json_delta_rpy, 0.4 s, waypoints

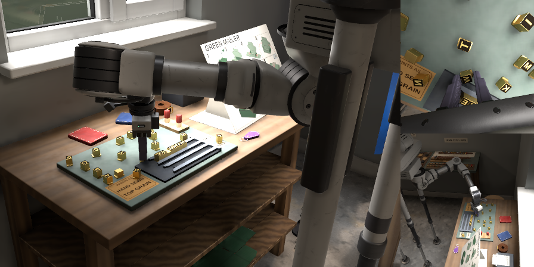R 705 -2 42, 0 0 -100, 75 -67 0, 25. Base. Camera -117 678 618, 60 -67 -44, -73 -68 3

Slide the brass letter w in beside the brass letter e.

{"arm": {"position": {"x": -0.1, "y": 0.1, "z": -0.5}, "grip": 0.00}, "base": {"forward": -0.1, "left": 0.1, "turn_left": 0.0}}
